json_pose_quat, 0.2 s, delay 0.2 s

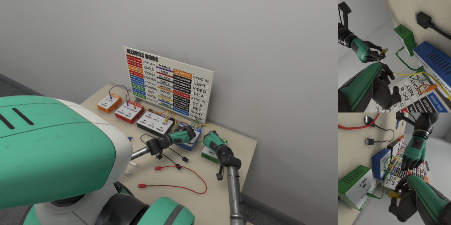R 603 -156 144, 89 1 -45, -1 100 0, 4, tips 18 33 106, 18 59 108, 6 45 63, -10 43 56, -22 42 51. L 594 -5 145, 99 16 -7, -16 99 1, 9, tips 18 -30 106, 18 -65 108, 6 -43 74, -10 -40 66, -21 -39 60. Base. Camera -27 -265 917, 61 36 -70, 50 -86 -1
{"right": {"position": [0.603, -0.156, 0.144], "rotation": [0.523, -0.004, 0.852, 0.005], "gripper": 0.004, "thumb": [0.018, 0.033, 0.106], "index": [0.018, 0.059, 0.108], "middle": [0.006, 0.045, 0.063], "ring": [-0.010, 0.043, 0.056], "little": [-0.022, 0.042, 0.051]}, "left": {"position": [0.594, -0.005, 0.145], "rotation": [0.679, -0.054, 0.730, 0.057], "gripper": 0.009, "thumb": [0.018, -0.030, 0.106], "index": [0.018, -0.065, 0.108], "middle": [0.006, -0.043, 0.074], "ring": [-0.010, -0.040, 0.066], "little": [-0.021, -0.039, 0.060]}, "base": [0.000, 0.000, 0.000]}

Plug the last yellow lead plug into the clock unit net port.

{"right": {"position": [0.606, -0.158, 0.144], "rotation": [0.537, -0.004, 0.844, 0.004], "gripper": 0.000, "thumb": [0.018, 0.038, 0.104], "index": [0.020, 0.052, 0.105], "middle": [0.006, 0.045, 0.062], "little": [-0.021, 0.042, 0.051]}, "left": {"position": [0.594, -0.007, 0.142], "rotation": [0.680, -0.054, 0.729, 0.056], "index": [0.018, -0.064, 0.107], "middle": [0.006, -0.043, 0.075], "ring": [-0.010, -0.040, 0.065], "little": [-0.021, -0.039, 0.059]}}
